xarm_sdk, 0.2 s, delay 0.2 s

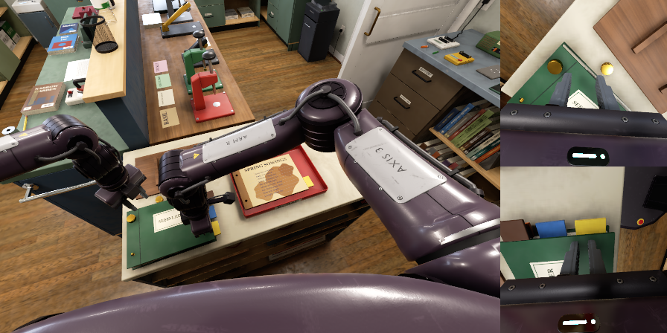R 347 109 46, 0 0 -100, -97 -23 0, 13. L 430 310 82, 0 0 -100, 82 -57 0, 36. Base. Head -6 55. Camera 127 -4 660, 57 -6 -82, -10 -100 0
right.set_servo_cartesian([347.5, 109.3, 45.9, 180.0, -0.1, -76.8])
right.set_gripper_position(100)
left.set_servo_cartesian([429.6, 309.9, 81.6, 179.9, 0.1, 55.6])
left.set_gripper_position(276)
base.move(0.0, 0.0, 0.0)
head.move(-5.6, 55.1)

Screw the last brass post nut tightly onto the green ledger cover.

right.set_servo_cartesian([347.0, 108.6, 43.0, 180.1, -0.3, -76.9])
right.set_gripper_position(101)
left.set_servo_cartesian([443.0, 298.3, 78.8, 179.9, 0.2, 104.2])
base.move(0.0, -0.1, 0.0)
